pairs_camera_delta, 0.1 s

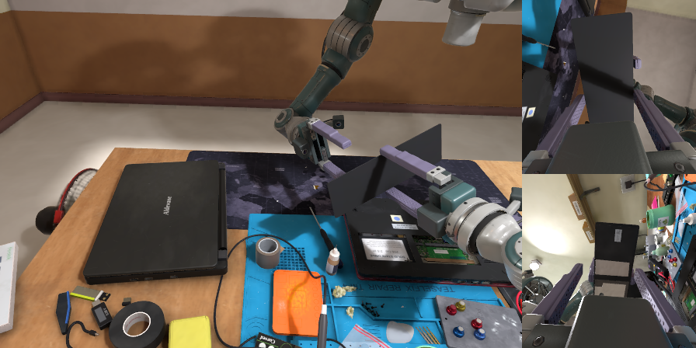R 151 -17 599, 37 42 -83, 31 78 54, 80. L 212 0 558, -37 -42 83, -30 -79 -53, 75. Camera 524, 2 -81 -58

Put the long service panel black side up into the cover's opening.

R: position x=-3 y=-4 z=-1 rotation rx=-0.1 ry=+0.0 rz=+0.0 | L: position x=+11 y=+6 z=+2 rotation rx=-5.9 ry=+1.9 rz=+1.1 grip=-10
